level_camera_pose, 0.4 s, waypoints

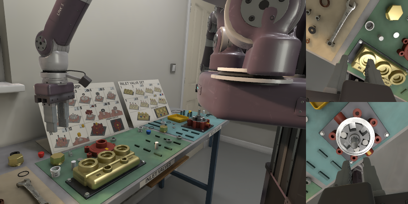R 316 226 1102, 1 100 1, 93 -1 38, 24. L -266 186 508, 1 100 -1, 26 0 96, 34. Base. Camera 378, 1 20 98, 100 -5 0
R579556525501600501593499538024 L433546377501600499526500596034 B500500500

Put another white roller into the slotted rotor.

R579556526501600501593499538024 L434575397500600500561500579034
